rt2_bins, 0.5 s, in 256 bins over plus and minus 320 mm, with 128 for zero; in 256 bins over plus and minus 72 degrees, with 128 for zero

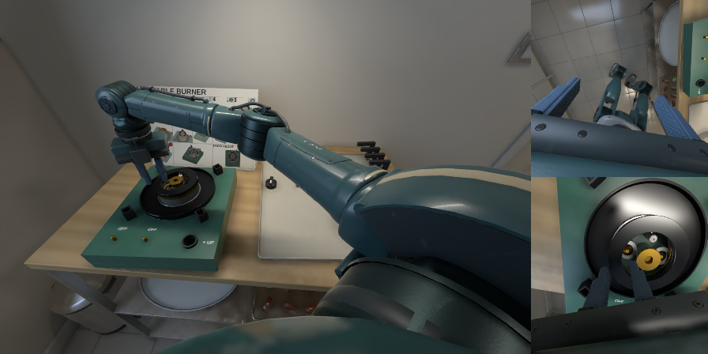R 600 -101 988, 0 0 -100, -34 -94 0, 29. L 309 251 1210, 0 0 -100, 34 -94 0, 110. Base. Head -41 40. Camera 94 -55 1336, 58 -50 -64, -65 -76 0

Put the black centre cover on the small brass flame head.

0 109 84 131 127 128 128 175 128 128 128 128 128 128 0 128 128 128 128 128
